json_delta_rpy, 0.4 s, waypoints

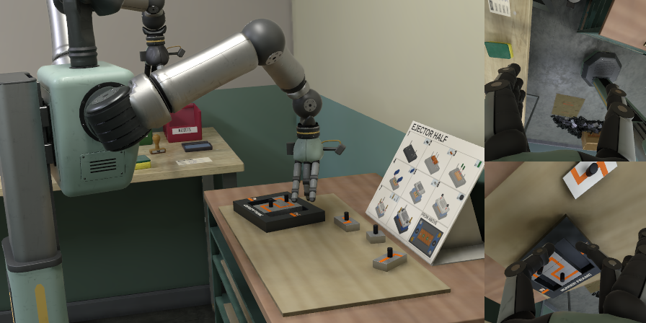R 596 -50 88, -1 -2 -100, -61 -80 2, 32, tips 0 -26 145, 23 102 129, 0 24 147, -23 98 133. L 375 551 310, 0 0 -100, 0 -100 0, 126, tips 0 76 145, 23 -74 147, 0 -74 147, -23 -74 147. Base. Camera -217 -1640 616, 36 90 -24, 92 -38 -6

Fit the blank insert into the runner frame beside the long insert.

{"right": {"position": {"x": 38.3, "y": -147.1, "z": 0.0}, "rotation": {"roll": 0.8, "pitch": -0.5, "yaw": 0.0}, "thumb": {"thumb_x": 0.0, "thumb_y": -0.7, "thumb_z": -0.4}, "index": {"index_x": 0.0, "index_y": -0.2, "index_z": 0.2}, "middle": {"middle_x": 0.0, "middle_y": -0.1, "middle_z": 0.1}, "ring": {"ring_x": 0.0, "ring_y": 3.9, "ring_z": -3.4}}, "left": {"position": {"x": -0.2, "y": 0.4, "z": -0.2}, "rotation": {"roll": 0.1, "pitch": -0.1, "yaw": 0.0}}, "base": {"forward": 0.0, "left": 0.1, "turn_left": 0.0}}
